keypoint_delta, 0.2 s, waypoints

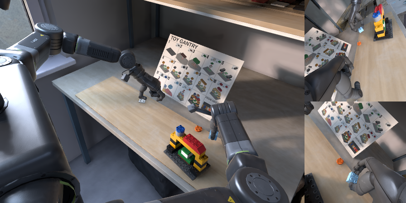R 245 634 582, 0 100 0, 40 0 92, 26, tips 15 25 124, 23 66 125, 6 66 125, -10 40 60, -21 40 54. L -4 623 770, 0 100 0, -98 0 19, 26, tips 16 -19 107, 16 -76 107, 7 -44 74, -10 -40 66, -21 -39 60. Base. Camera 705, 0 63 78, 100 0 0

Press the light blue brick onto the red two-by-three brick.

R478453482503499514498499484t502524493i499488496m500488496r500501498l500501498 L477520550504500500495500501t500500500i500500500m500500500r500500500l501500499 B500500500
